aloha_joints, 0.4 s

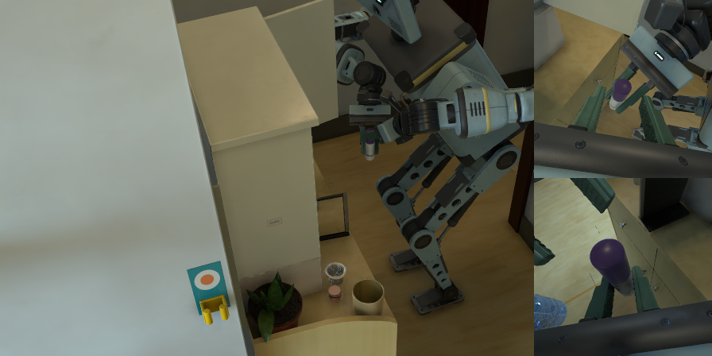R joints 133 -9 -83 106 -119 60 57, 343 268 115, 28 71 -64, 94 -35 2, 24. L joints 69 129 -24 130 -10 58 -67, 331 296 198, 26 -72 -65, -94 -33 0, 45. Torso joints 338. Camera 874 1626 1364, -13 -73 -67, -96 26 -10
[1.199, 2.245, -0.410, 2.275, -0.169, 1.013, -1.178, 0.41, 2.317, -0.162, -1.455, 1.846, -2.071, 1.046, 0.988, 0.22, 0.338]

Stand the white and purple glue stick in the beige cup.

[1.104, 2.228, -0.344, 2.346, -0.189, 0.877, -1.164, 0.36, 2.319, -0.162, -1.453, 1.845, -2.070, 1.046, 0.987, 0.19, 0.337]
